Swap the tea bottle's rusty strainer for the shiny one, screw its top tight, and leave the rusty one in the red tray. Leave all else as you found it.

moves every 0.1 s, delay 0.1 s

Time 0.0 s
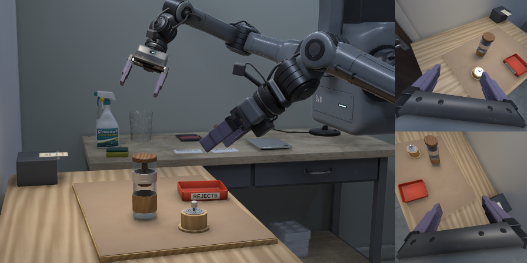C510 R456543684470578446405468506094e537508760 L508556550429565526542509590094e611532486

hold
B496499494
B485497479
B473496463
B468495457
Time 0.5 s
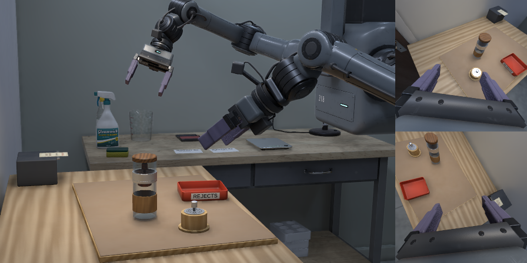C510 R462543691468578447406468510094e543508763 L508555555430565529546509588094e609532487

B473496463
B485498480
hold
hold
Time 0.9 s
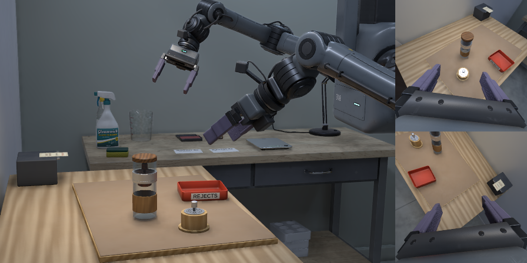C510 R478543708463578450407468519094e568508773 L511556569433565536554509584094e604532492

hold
hold
hold
R499504493498500500500 L496500502499501499500
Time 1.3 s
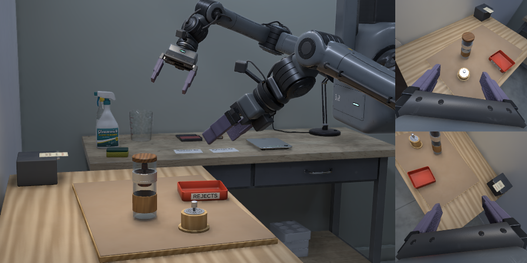C510 R476543707463578450407468518094e567508773 L511556568433565535553509584094e604532491

R498508485497499501500 L493501505497502498500
R497512477495498501500 L488501509495503498500e464510511
R496516469492498501500 L484501511493504497500e458504513
R495521461490498501500 L481501514492505495500e453496516
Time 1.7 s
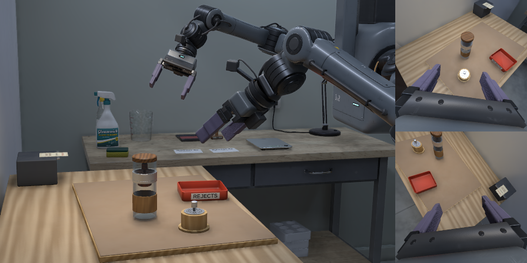C510 R476548700464575445407469519094e566510773 L507556571436569534557512582094e595535494

R495524455489497501500 L478501516490506495500e451488519
R495526452488496501500 L477501517490507495500e453482522
R495526452487496500500 L477501517490507494500e458477522
R495526452487496499500 L476501517490507494500e462470523
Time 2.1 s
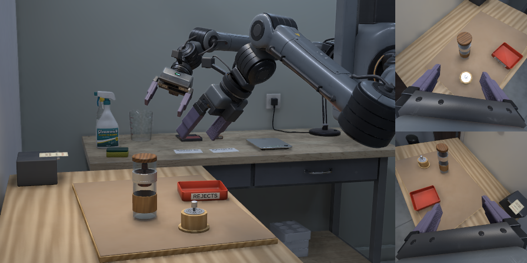C510 R473558680466564431406471519094e561514771 L497557578445578529566518573094e575531501

R495525452487496499500 L476501516491507494500
R495525452487496498500 L477502516491507493500e470468526
R495526452488496498500 L479504517491507492500e473465527
R495526452488495498500 L479505516491507491500e473469532
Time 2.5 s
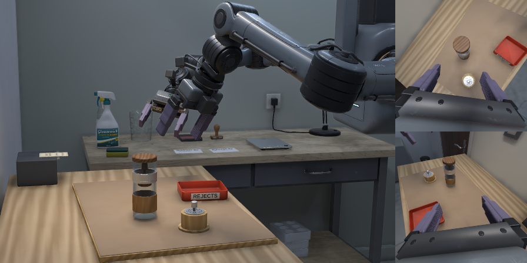C510 R472570659473551418404478518094e551521764 L486558585457587523575521562094e559518512

R496526452488494496500 L480509515491508490500e473471538
R496526453488494496500 L481511515491508489500e475471542
R495525453487495496500 L481512514490507488500e476472549
R496526453488495495500 L482512514490507487500e477475557
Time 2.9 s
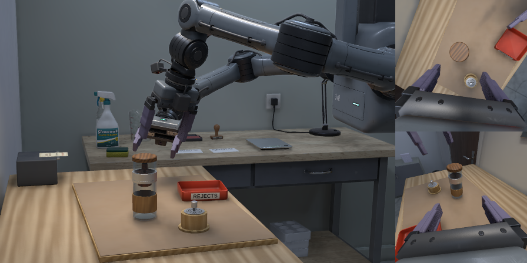C510 R470581637483537408402487512094e539531752 L478562592475596514585515550094e547505529

R496525455489494494500 L483511513491507488500e481478561
R497522460490494495500 L484510511493506489500e485484561
R498518467492495496500 L486509509495505491500e488491559
R498513475494497496500 L490507507496504493500e493496550
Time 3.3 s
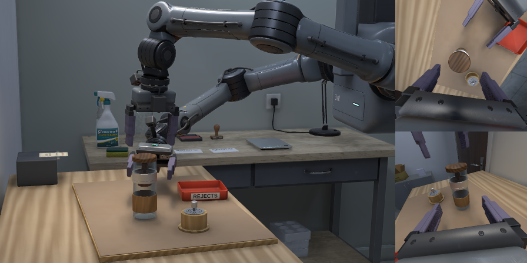C510 R469591619494522403400496505094e530544735 L470567597494600504592504540094e538495555

R498510483496498497500 L493503505497503496500e496500537
R499505491 L496501503e498501520
Le500500507
L500500499500500500500
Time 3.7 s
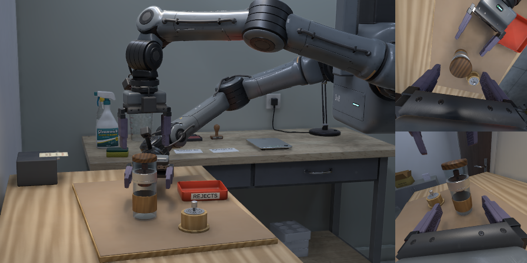C510 R468595612498518402400500502094e528550726 L468568599500600500593500536094e536495572

L500500500
hold
R500500500500500500484 L500501500500501500484
R500502496 L500504500500508500500e501495500
R500504490 L500508500500517500500e502491500
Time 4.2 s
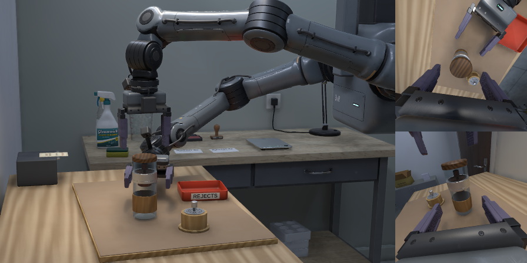C510 R468595612498518402400500502094e528550726 L468568599500600500593500536094e536495572

R500506483 L500513500500526500500e503491499
R499507478 L500518500500533500500
R499508477 L500519500500535500500
R499507478 L500520500500534500500
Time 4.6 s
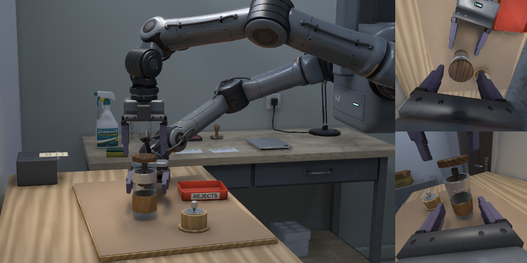C510 R468597606498518402400500502078e527552720 L468574599500600500600500499078e537492572

R500506481 L500519501500531500500e499506496
R500505484 L500517500500527501500
R499504488 L499513500500521501500
R500502491 L500509500500515500500
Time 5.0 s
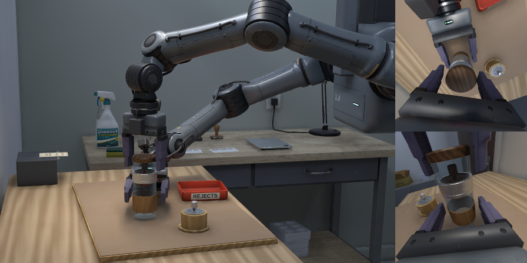C510 R468600597498518402400500502078e526555712 L468582599500600500588500453078e537494571

L500505500
R500500499 L500502500500502500500
L500500500
hold
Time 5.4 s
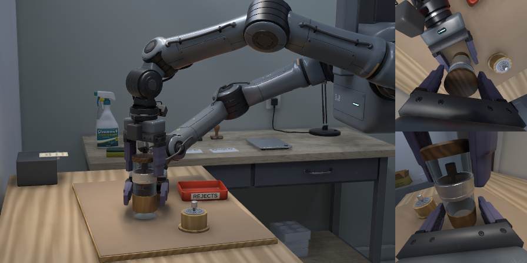C510 R468601595498518402400500502078e526555710 L468585599500600500581500441078e536494571

R500500500500500500460 L500500500500500500460
R500500500500500500460 L500500500500500500460
R500500500500500500460 L500500500500500500460
R500500500500500500460
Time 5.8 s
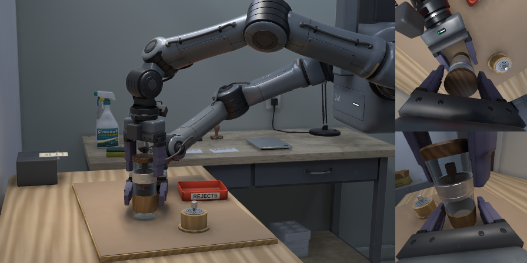C510 R468601595498518402400500502067e526555710 L468585599500600500581500441070e536494571

R500500500500500500460 L500500500500500500460
R500500500500500500490 L500500500500500500490
R500500500500500500490 L500500500500496500490
R500500500500500500490 L500500500500476500490
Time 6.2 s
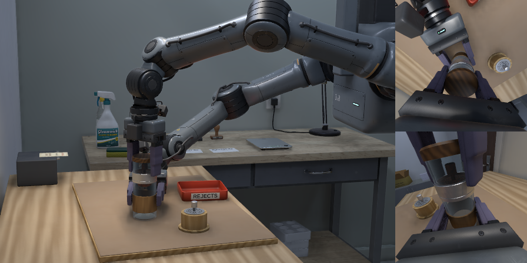C510 R468601595498518402400500502060e526555710 L468585599500600500581500441060e536494571

L500499500500454500500
L499499500500445500500
L499499500501443500500
L500499500501443500500
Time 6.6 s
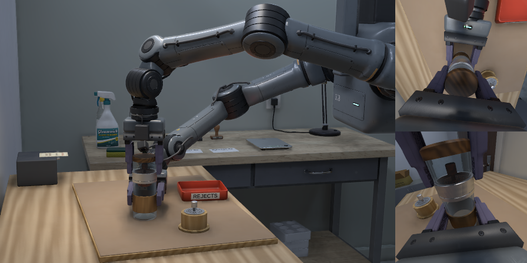C510 R468601595498518402400500502060e526555709 L468585599500600500600500504060e535498570

L500499500500444500500e500502498
L500499500500444500500e501497500
L500499500500444500500e500500500
L500499500500444500500e500501499
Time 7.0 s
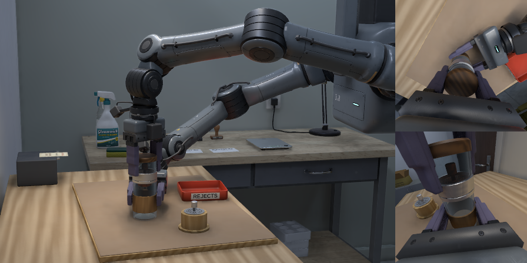C510 R468601595498518402400500502060e526555710 L468584599500600500562500579060e535500570

L500499500500444500500e500499500
L500499500500444500500e501498499
L500499500500444500500e501498499
L500499501500444500500e500500500
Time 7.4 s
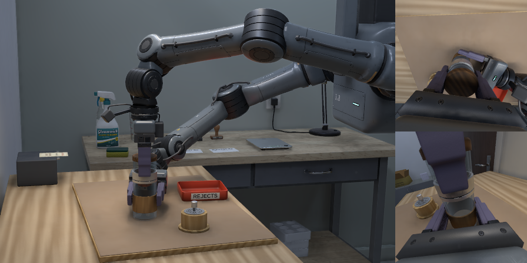C510 R468601595498518402400500502060e526555710 L468584599500600500481500598060e535500570

L500499501500444500500e500500500
L500499500500444500500e500500500
L500499500500444500500e501499499
L500499500500443500500e500500500
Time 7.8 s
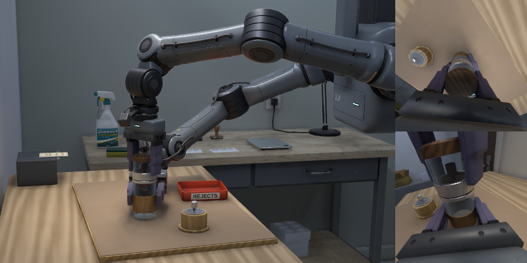C510 R468601595498518402400500502060e526555710 L468584599500600500413500550060e535500570

L500499500500444500500e500499500
L500499500500444500500e500499500
L500499500500444500500e500500500
L500499500500444500500e500500500
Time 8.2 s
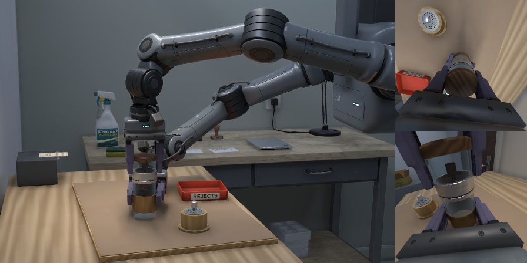C510 R468601595498518402400500502060e526555710 L468584599500600500406500467060e535500569

L500499500500444500500e500499500
L500499500500444500500e500499500
L500499500500443500500e500499501
L500499500500443500500e500500500
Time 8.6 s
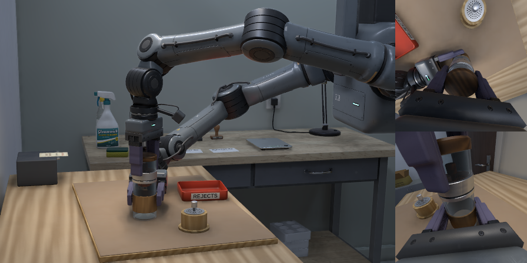C510 R468601595498518402400500502060e526555710 L468584599500600500463500407060e535500569

L500499500500444500500
L499499500500444500500
L499499500500448500500e499507499
L500500500500468500500
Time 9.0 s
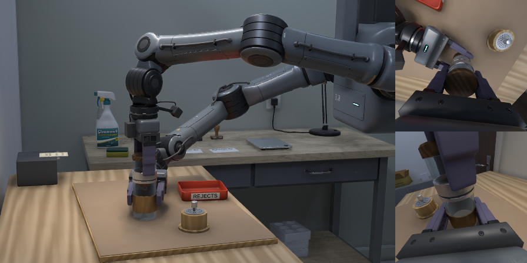C510 R468601595498518402400500502060e526555710 L468584599500600500545500411060e534503569

L500500500500489500500
hold
hold
L500500500500500500516
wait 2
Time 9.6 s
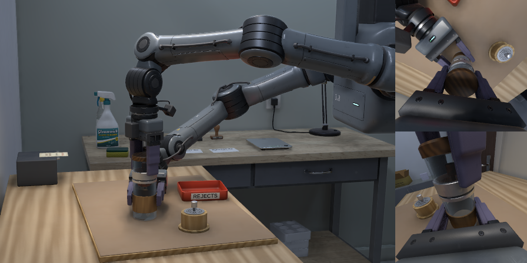C510 R468601595498518402400500502060e526555710 L468584599500600500561500421060e534503569

hold
hold
hold
L500500500500513500500
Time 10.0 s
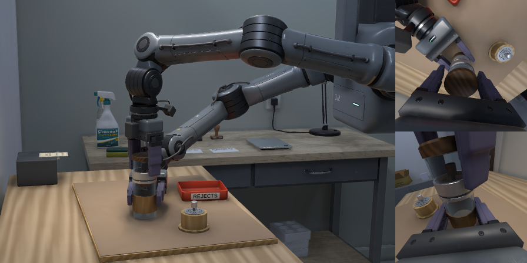C510 R468601595498518402400500502060e526555710 L468584599500600500561500421076e534503569

L500500500500535500500
L500500500500550500500
L500500500500554500500
L500499500500555500500e504485502
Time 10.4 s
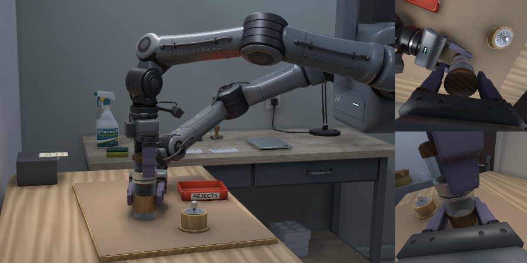C510 R468601595498518402400500502060e526555710 L468584599500600500521500402076e534502569

L500500500500555500500
L500500500500555500500
L500500500500555500500e502494501
L500499500500555500500e501498500
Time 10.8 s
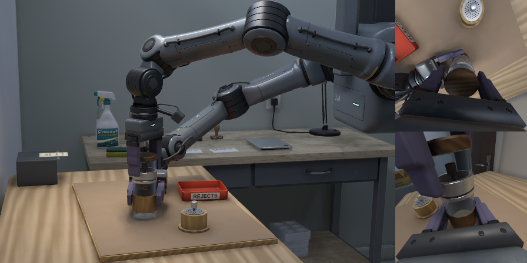C510 R468601595498518402400500502060e526555710 L468584599500600500440500420076e536496571

L500499500500555500500e500500500
L499500500500555500500e500500500
L499500500500555500500e500500500
L500500500500555500500e500500500
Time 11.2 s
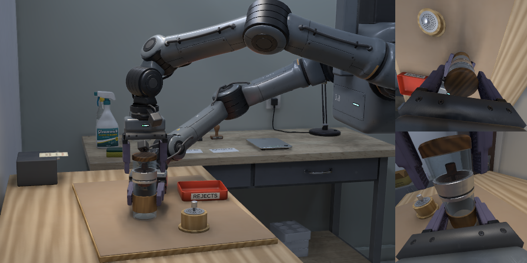C510 R468601595498518402400500502060e526555710 L467584599500600500400500491076e536495571

L500500500500555500500e500500500
L500500500500555500500e500501499
L500500500500556500500e500501499
L500500500500555500500e500500500
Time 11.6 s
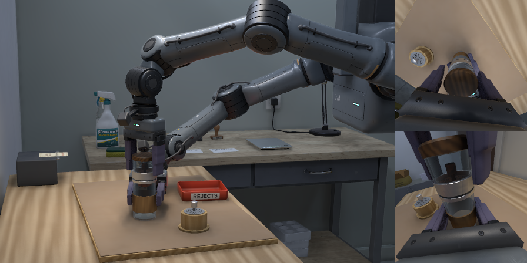C510 R468601595498518402400500502060e526555710 L467584599500600500427500569076e536495571

L500500500500555500500e501498500
L500500500500555500500e500500500
L500500500500556500500e500501499
L500500500500555500500e500500499
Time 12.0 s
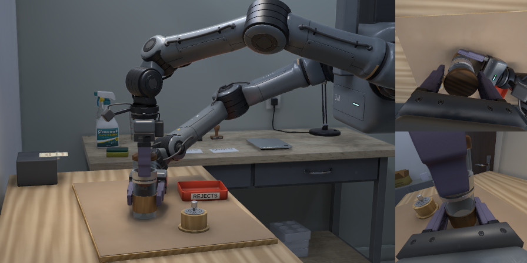C510 R468601595498518402400500502060e526555710 L468584599500600500503500600076e536495571

L500500500500555500500e500500500
L500500500500555500500e500500500
L500500500500556500500e500500500
L500500500500555500500e500499500
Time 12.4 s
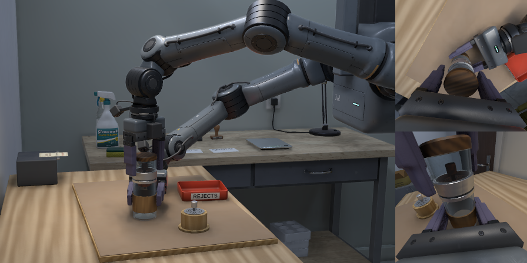C510 R468601595498518402400500502060e526555710 L468584599500600500577500564076e536495571

L499500500500555500500e500500501
L499500500500555500500e501499500
L500500500500555500500
L500500500500555500500
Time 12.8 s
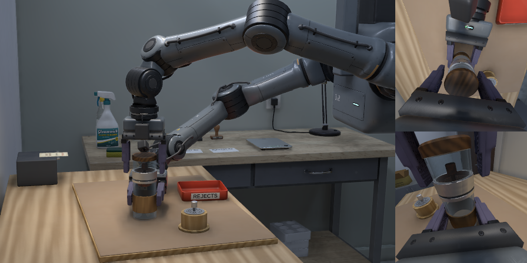C510 R468601595498518402400500502060e526555710 L467584599500600500599500485076e536495571

L500500501500555500500
L500499500500543500500
L501500500500520499500
L500500500
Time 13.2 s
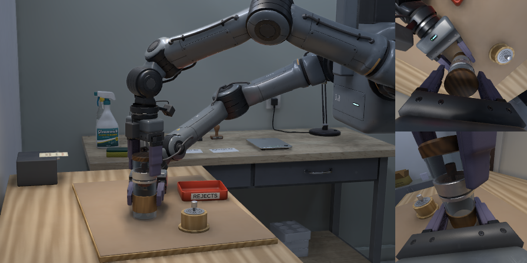C510 R468601595498518402400500502060e526555710 L467584599499600500560500420076e538490573

L500500500500500500500
hold
hold
L500500500501500500460
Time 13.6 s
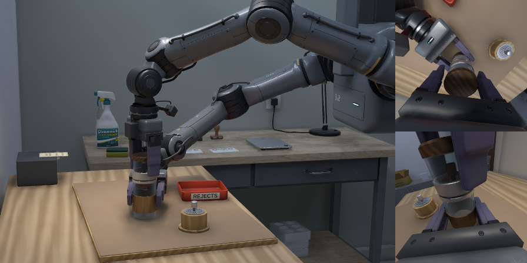C510 R468601595498518402400500502060e526555710 L468584599500600500557500418076e538490573

L500500500500500500460
L500500500500500500460
hold
hold
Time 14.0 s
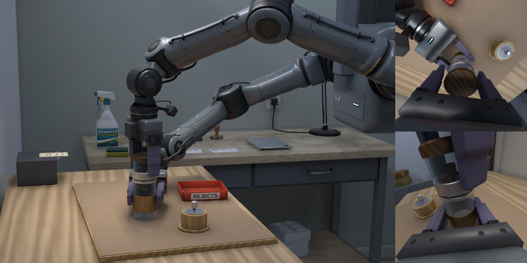C510 R468601595498518402400500502060e526555710 L468584599500600500557500418076e538490573

L500500500500500500460
L500500500500500500490
L500500500500500500490
L500500500500486500490
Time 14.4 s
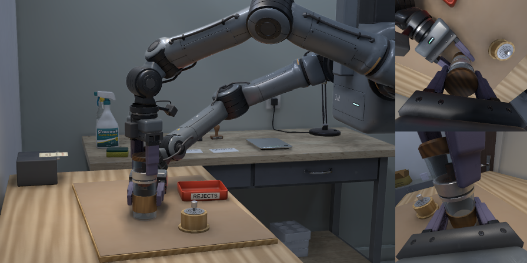C510 R468601595498518402400500502060e526555710 L467584599500600500557500418060e538490573

L500500500500462500500
L500500500500447500500
L500500500500443500500
L500500500500441500500
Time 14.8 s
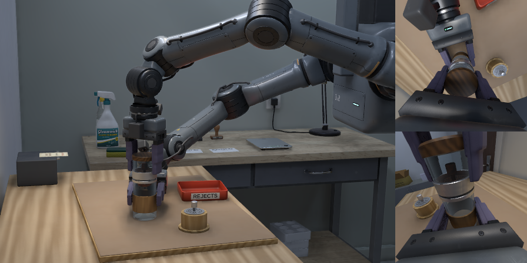C510 R468601595498518402400500502060e526555710 L467584599500600500593500464060e537493572

L500500500500441500500
L500500500500442500500
L500500500500442500500
L500500500500441500500e498508499
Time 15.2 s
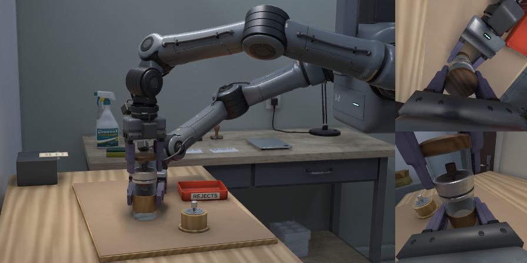C510 R468601595498518402400500502060e526555710 L468584599500600500587500550060e535499570

L500500500501441500500e499502499
L500500500500441500500e501497500
L500500501500442500500e500498502
L500500500500442500500e500500500
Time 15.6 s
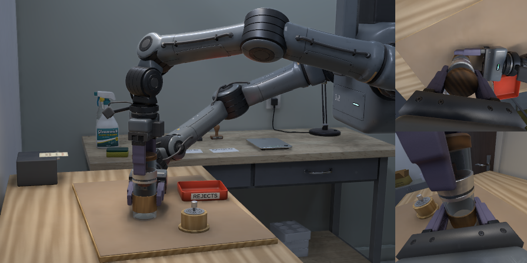C510 R468601595498518402400500502060e526555710 L468583599500600500514500599060e535500570

L500500500501441500500e499502499
L500500500501441500500e499501500
L500500500500441500500e500500500
L500500500500441500500e500499500
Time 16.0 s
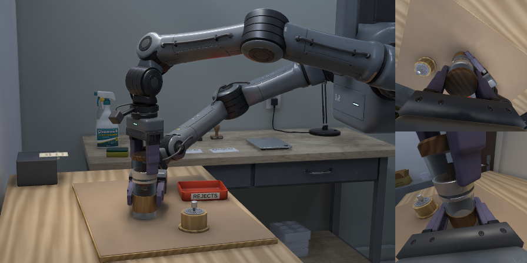C510 R468601595498518402400500502060e526555710 L468583599500600500432500573060e535500570

L500500500501441500500e500499499
L500500500500441500500e501499499
L500500500500441500500e500501499
L500500500500441500500e500502498
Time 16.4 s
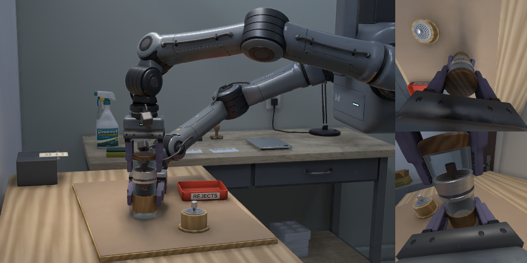C510 R468601595498518402400500502060e526555710 L468583599500600500400500492060e535500570

L500500500500441500500e500501499
L500500500500442500500e500500500
L500500500500442500500e501498499
L500500500500441500500e501498499
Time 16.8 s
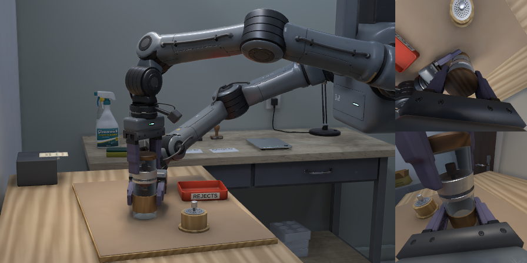C510 R468601595498518402400500502060e526555710 L468583599500600500444500417060e535500570

L500500500500441500500e500502498
L500500500500441500500
L500500500500441500500
L500500500500455500500
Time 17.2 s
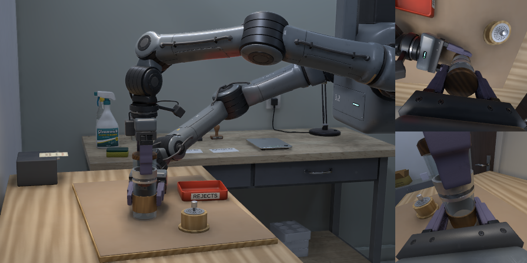C510 R468601595498518402400500502060e526555710 L468583599500600500530500405060e534502569

L500500500500479500500
hold
hold
L500500500500500500512
hold
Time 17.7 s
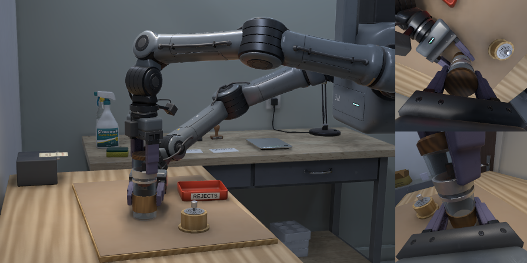C510 R468601595498518402400500502060e526555710 L468583599500600500557500418060e534504569

hold
hold
L500500500500504500500e501494501
L500500500500524500500e503486501
